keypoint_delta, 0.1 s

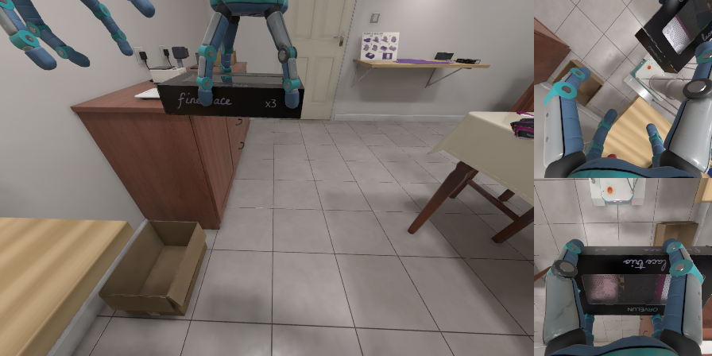R -19 54 275, -1 100 2, -67 -2 74, 126, tips 0 -71 123, 72 0 122, 0 72 122, -72 0 122. L -228 13 284, 26 97 2, 96 -26 -6, 106, tips 0 98 105, 63 0 123, 0 -21 123, -63 0 123. Base. Camera 214, 0 62 79, 100 0 0

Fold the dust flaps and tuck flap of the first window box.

R499501502493499507507500491t500520505i479496505m499476506r523494505 L499501502504498499496501499t500500500i500500500m500500500r500500500 B497501490
